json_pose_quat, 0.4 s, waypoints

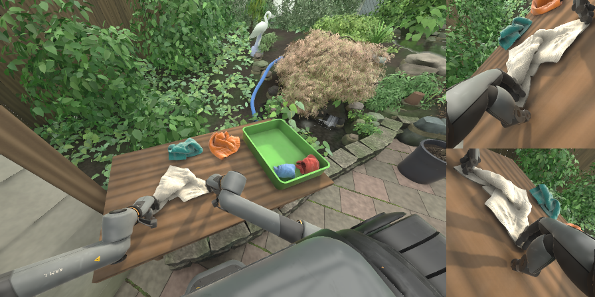R 448 -97 19, -3 0 -100, 92 38 -2, 31, tips 17 23 123, 26 70 125, 6 70 124, -15 70 121. L 443 178 20, -3 1 -100, -97 24 3, 30, tips 17 -23 124, 26 -69 125, 6 -70 124, -15 -70 121. Base. Camera 124 -26 681, 64 -23 -73, -33 -94 0
{"right": {"position": [0.448, -0.097, 0.019], "rotation": [0.010, -0.556, -0.831, 0.008], "gripper": 0.031, "thumb": [0.017, 0.023, 0.123], "index": [0.026, 0.070, 0.125], "middle": [0.006, 0.070, 0.124], "ring": [-0.015, 0.070, 0.121]}, "left": {"position": [0.443, 0.178, 0.020], "rotation": [0.007, 0.616, -0.788, -0.014], "gripper": 0.030, "thumb": [0.017, -0.023, 0.124], "index": [0.026, -0.069, 0.125], "middle": [0.006, -0.070, 0.124], "ring": [-0.015, -0.070, 0.121]}, "base": [0.000, 0.000, 0.000]}

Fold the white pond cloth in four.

{"right": {"position": [0.448, -0.117, 0.017], "rotation": [0.011, -0.556, -0.831, 0.012], "gripper": 0.030, "middle": [0.006, 0.070, 0.125]}, "left": {"position": [0.442, 0.187, 0.017], "rotation": [0.010, 0.616, -0.788, -0.016], "index": [0.026, -0.070, 0.124], "ring": [-0.014, -0.070, 0.121]}}
